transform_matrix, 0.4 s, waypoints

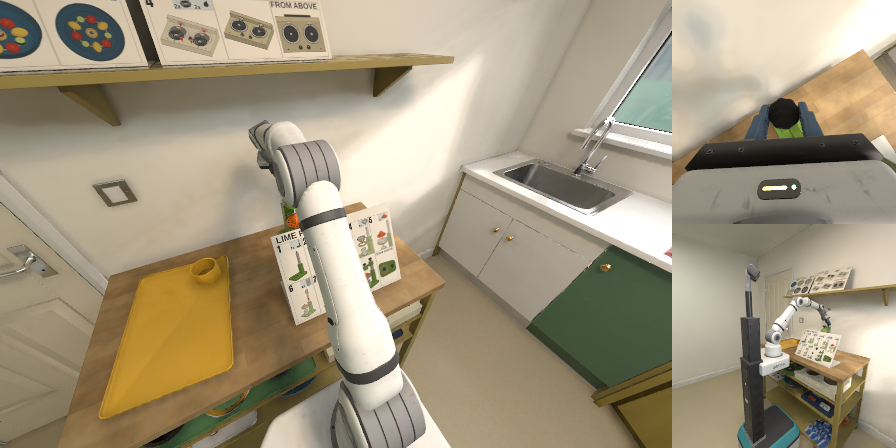R 816 -73 317, 51 -26 -82, -45 -89 0, 41. Base. Camera 1 111 726, 69 -35 -63, -46 -89 0
matrix: 0.731 -0.452 0.512 0.816 -0.367 -0.892 -0.264 -0.073 0.576 0.005 -0.817 0.317; gripper: 0.041
base: 0.000 0.000 0.000

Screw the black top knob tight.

matrix: 0.315 -0.922 0.225 0.816 -0.760 -0.387 -0.523 -0.072 0.569 -0.006 -0.822 0.314; gripper: 0.037
